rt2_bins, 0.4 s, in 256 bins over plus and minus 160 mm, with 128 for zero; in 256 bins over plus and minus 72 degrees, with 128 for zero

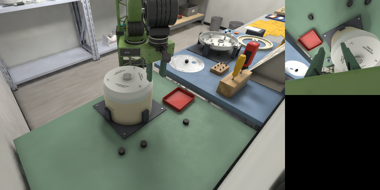R 811 67 205, 0 0 -100, 45 -89 0, 48. Base. Camera 1347 -14 585, -75 4 -66, 5 100 0

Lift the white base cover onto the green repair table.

0 99 58 126 128 128 144 136 128 128 128
